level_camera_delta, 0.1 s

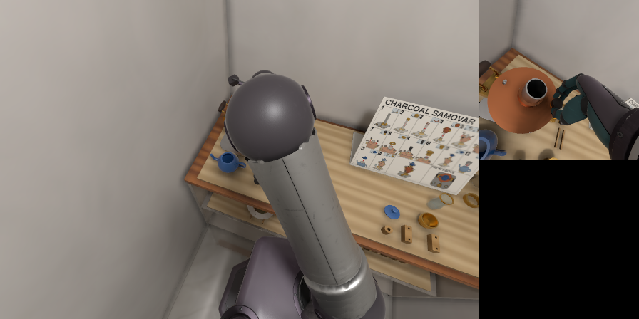R 94 601 565, -1 100 -1, 41 1 91, 19, tips 15 30 124, 23 64 125, 6 64 124, -10 40 59, -21 41 53. Base. Camera 858, 0 86 51, 100 0 0

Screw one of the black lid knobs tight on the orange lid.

R500499500500561498486t503520493i499490497m500491497r500501498l500501499 B500500500
